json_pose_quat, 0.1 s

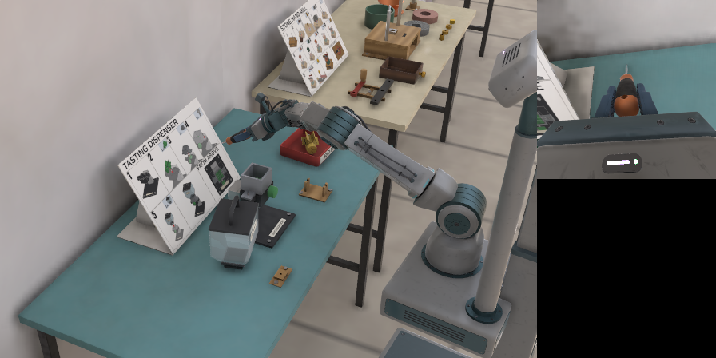R 851 -154 861, 81 9 -58, 10 -100 -1, 33. Base. Camera -285 1510 2092, 43 -70 -57, -85 -53 0
{"arm": {"position": [0.851, -0.154, 0.861], "rotation": [0.027, -0.888, -0.042, -0.458], "gripper": 0.033}, "base": [0.000, 0.000, 0.000]}

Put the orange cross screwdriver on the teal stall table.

{"arm": {"position": [0.835, -0.155, 0.831], "rotation": [0.027, -0.866, -0.042, -0.498], "gripper": 0.029}}
